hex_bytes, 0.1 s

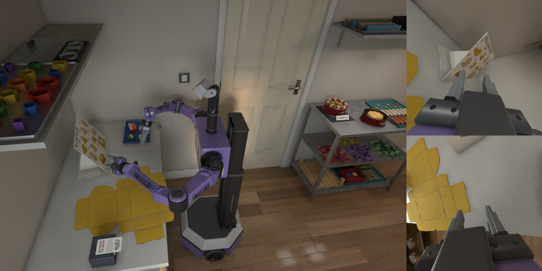R -373 1091 1348, -26 88 -39, -23 34 91, 51. L -513 1036 1094, -82 16 55, 18 -84 51, 42. Base. Camera 2019, 2 60 80, 100 -4 0

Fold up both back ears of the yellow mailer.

86376A89680B80280080488A7916CB72C7A09389EB800800800
